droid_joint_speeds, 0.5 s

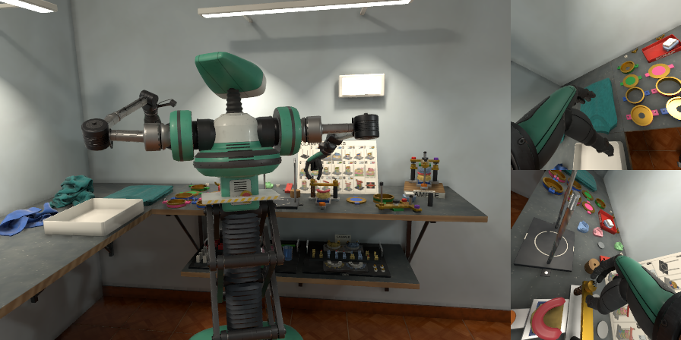R joints 87 108 -95 116 115 -50 -50, 357 -411 120, -1 0 -100, 71 70 -1, 33, tips 15 23 124, 23 70 126, 6 71 125, -10 41 65, -22 39 59. L joints 85 94 -50 130 87 -83 37, 398 332 336, 0 1 -100, -100 -1 0, 96, tips 15 12 123, 21 -106 124, 4 -106 125, -13 -107 122, -28 -104 102. Torso joints 264. Base. Camera -1461 141 523, 97 -14 -19, -15 -99 -3

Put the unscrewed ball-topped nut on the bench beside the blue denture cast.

[-0.10, 0.15, -0.03, 0.52, -1.70, 0.19, 2.64, 0.65, 0.000, 0.000, 0.000, 0.000, 0.000, 0.000, 0.000, 0.000, 0.000, 0.000, -0.001, 0.002, 0.000, 0.000, 0.000, 0.00, 0.00, 0.01, 0.00, 0.00, -0.01, 0.00, 0.00, 0.000, 0.000, 0.000, 0.000, 0.000, 0.000, 0.000, 0.000, 0.000, 0.000, 0.000, 0.000, 0.000, 0.000, 0.000, -0.002, 0.000, 0.000, 0.000]
